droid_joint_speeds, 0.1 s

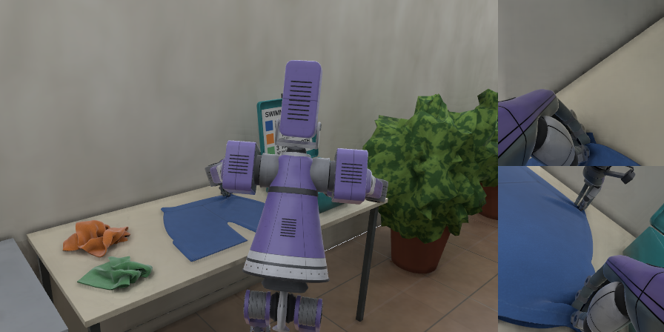R joints 87 29 -83 93 51 -48 21, 526 17 16, 1 1 -100, 66 75 2, 1, tips 17 44 122, 22 58 125, 5 60 125, -12 55 122. L joints 87 32 -64 51 28 -67 74, 677 361 17, 2 1 -100, -66 -75 -2, 0, tips 15 -45 121, 21 -60 125, 5 -56 124, -12 -54 122. Torso joints 427. Base. Camera -1381 -63 922, 93 15 -33, 16 -99 3

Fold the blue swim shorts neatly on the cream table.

[0.08, 0.05, 0.05, 0.15, 0.05, -0.13, 0.04, 1.00, 0.000, 0.000, 0.000, 0.000, 0.000, 0.000, 0.000, 0.000, 0.000, 0.000, 0.000, 0.000, 0.02, 0.07, 0.02, 0.14, 0.02, -0.10, -0.01, 1.00, 0.009, -0.011, -0.005, 0.000, 0.000, 0.000, 0.000, 0.000, 0.000, 0.000, 0.000, 0.000, 0.000, 0.000, 0.000, 0.00]
